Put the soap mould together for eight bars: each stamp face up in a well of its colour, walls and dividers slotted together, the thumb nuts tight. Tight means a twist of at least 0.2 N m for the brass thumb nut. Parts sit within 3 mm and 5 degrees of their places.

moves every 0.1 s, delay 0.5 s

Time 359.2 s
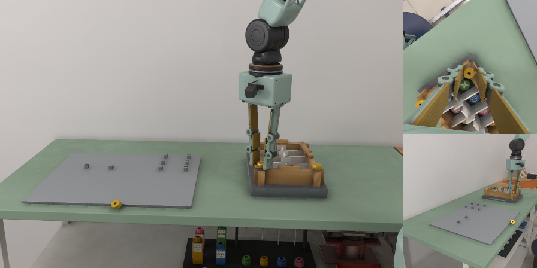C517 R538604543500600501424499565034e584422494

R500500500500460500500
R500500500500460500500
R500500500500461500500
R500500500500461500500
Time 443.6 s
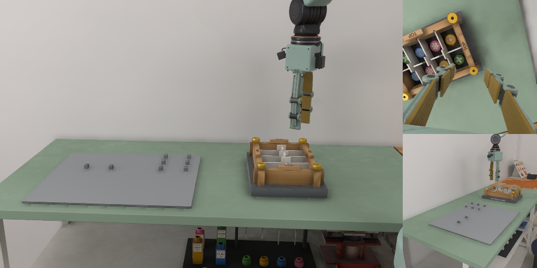C517 R575588598500600501554499584074e604425514

R490487496499500501540
R494492498499500501540
R497496499499500501537
R499499500
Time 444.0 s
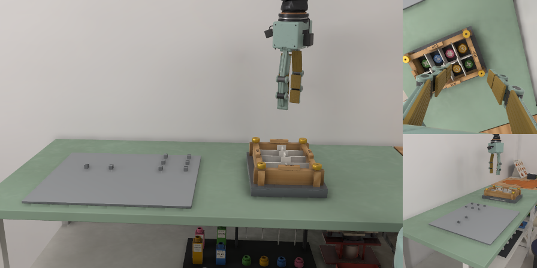C517 R564571594501600502554498584096e603420503

hold
hold
hold
hold
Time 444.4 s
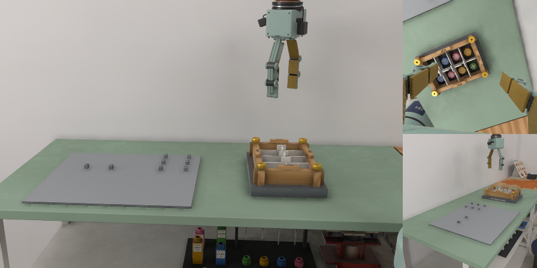C517 R559564592500600501554499584153e603419499

hold
hold
hold
hold
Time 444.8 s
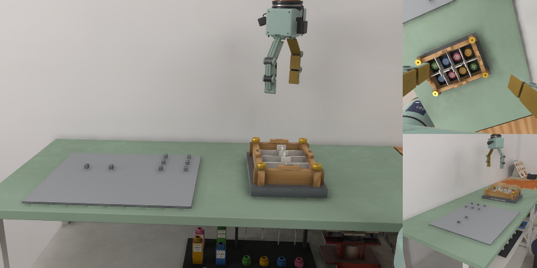C517 R559564592500600500554500584175e603419499

hold
hold
hold
hold
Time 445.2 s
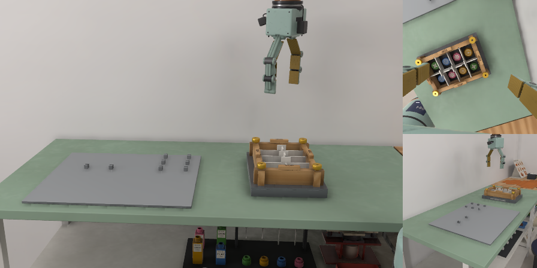C517 R559564592500600500554500584176e603419499

hold
hold
hold
hold
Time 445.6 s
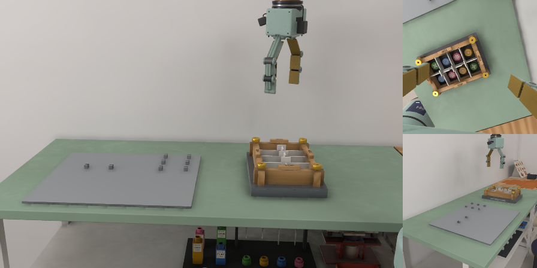C517 R559564592500600500554500584176e603419499

done
